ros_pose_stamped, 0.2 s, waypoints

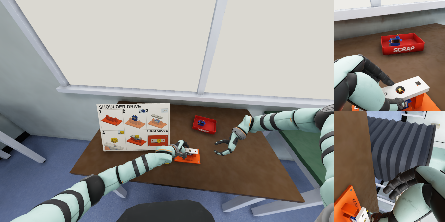R 375 -297 122, 26 72 -64, -94 34 0, 36, tips 13 15 104, 18 63 106, 3 63 106. L 403 -155 63, -10 -65 -75, -98 18 -3, 13, tips 13 -21 104, 12 -56 105, 6 -38 53. Base. Camera 85 -9 675, 73 -5 -68, -7 -100 0
right_pose: {position: {x: 0.3747, y: -0.2970, z: 0.1216}, orientation: {x: -0.522, y: 0.741, z: 0.243, w: 0.347}}
right_gripper: {position: 0.0357}
right_thumb: {thumb_x: 0.0130, thumb_y: 0.0150, thumb_z: 0.1045}
right_index: {index_x: 0.0181, index_y: 0.0634, index_z: 0.1056}
right_middle: {middle_x: 0.0029, middle_y: 0.0634, middle_z: 0.1056}
left_pose: {position: {x: 0.4031, y: -0.1547, z: 0.0634}, orientation: {x: 0.593, y: -0.724, z: 0.236, w: 0.262}}
left_gripper: {position: 0.0130}
left_thumb: {thumb_x: 0.0127, thumb_y: -0.0212, thumb_z: 0.1041}
left_index: {index_x: 0.0124, index_y: -0.0558, index_z: 0.1054}
left_middle: {middle_x: 0.0057, middle_y: -0.0378, middle_z: 0.0530}
base: {forward: 0.0000, left: 0.0000, turn_left: 0.000}

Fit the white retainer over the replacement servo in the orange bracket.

right_gripper: {position: 0.0356}
right_thumb: {thumb_x: 0.0131, thumb_y: 0.0143, thumb_z: 0.1045}
right_index: {index_x: 0.0180, index_y: 0.0631, index_z: 0.1056}
right_middle: {middle_x: 0.0030, middle_y: 0.0631, middle_z: 0.1055}
left_pose: {position: {x: 0.4032, y: -0.1546, z: 0.0597}, orientation: {x: 0.593, y: -0.724, z: 0.237, w: 0.261}}
left_gripper: {position: 0.0000}
left_thumb: {thumb_x: 0.0142, thumb_y: -0.0415, thumb_z: 0.0979}
left_index: {index_x: 0.0161, index_y: -0.0355, index_z: 0.0984}
